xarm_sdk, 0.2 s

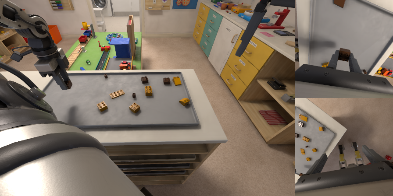R 403 8 317, 0 0 -100, 0 -100 0, 110. L 198 561 99, 1 -1 -100, 69 72 0, 30. Base. Head 40 46. Camera 102 52 429, 53 45 -72, 64 -76 0
right.set_servo_cartesian([403.4, 8.2, 317.0, -180.0, 0.1, 0.0])
right.set_gripper_position(850)
left.set_servo_cartesian([197.7, 561.0, 98.8, -180.0, 0.4, 136.3])
left.set_gripper_position(235)
base.move(0.0, 0.0, 0.0)
head.move(40.2, 45.8)

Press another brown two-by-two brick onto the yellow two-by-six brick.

right.set_servo_cartesian([403.5, 8.2, 316.9, -180.0, 0.0, 0.0])
left.set_servo_cartesian([150.3, 586.2, 105.8, -180.0, -0.1, 135.3])
left.set_gripper_position(157)
base.move(0.0, 0.1, 0.0)
head.move(40.0, 45.8)
